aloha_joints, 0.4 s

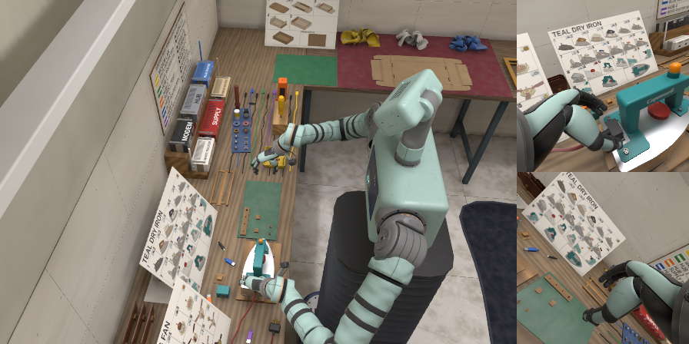R joints 16 41 -19 130 61 -111 77, 403 -230 269, 0 0 -100, 100 2 0, 52, tips 13 7 105, 20 72 105, 5 72 106. L joints 27 51 -65 105 22 -36 101, 401 130 109, -1 -52 -85, -100 1 1, 51, tips 12 -7 105, 20 -71 106, 6 -71 106. Torso joints 400. Base. Camera 292 877 1487, 8 -67 -74, -99 -11 -1
[0.463, 0.894, -1.128, 1.829, 0.388, -0.635, 1.764, 0.63, 0.012, -0.007, 0.105, 0.020, -0.071, 0.106, 0.006, -0.071, 0.106, 0.271, 0.721, -0.338, 2.267, 1.070, -1.945, 1.344, 0.64, 0.013, 0.007, 0.105, 0.020, 0.072, 0.105, 0.005, 0.072, 0.106, 0.400, 0.000, 0.000, 0.000]

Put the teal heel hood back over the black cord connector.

[0.717, 0.853, -1.228, 1.708, 0.608, -0.796, 1.709, 0.75, 0.013, -0.002, 0.105, 0.020, -0.075, 0.106, 0.005, -0.075, 0.106, 0.271, 0.721, -0.338, 2.265, 1.069, -1.943, 1.342, 0.64, 0.013, 0.008, 0.105, 0.020, 0.072, 0.106, 0.005, 0.071, 0.106, 0.400, 0.000, 0.000, 0.000]
